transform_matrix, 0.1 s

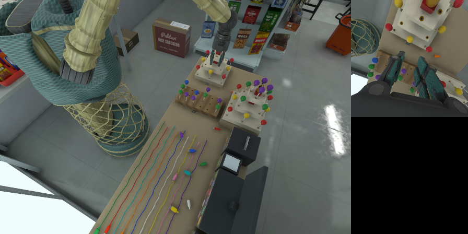R 771 -103 1051, 0 1 -100, 93 -38 0, 34. Base. Camera 456 -845 1704, 6 51 -86, 100 -9 2
matrix: 0.376 0.927 -0.002 0.771 0.927 -0.376 0.005 -0.103 0.004 -0.004 -1.000 1.051; gripper: 0.034
base: 0.000 0.000 0.000

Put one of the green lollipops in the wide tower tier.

matrix: 0.416 0.910 -0.004 0.752 0.910 -0.416 0.001 -0.145 -0.001 -0.004 -1.000 1.026
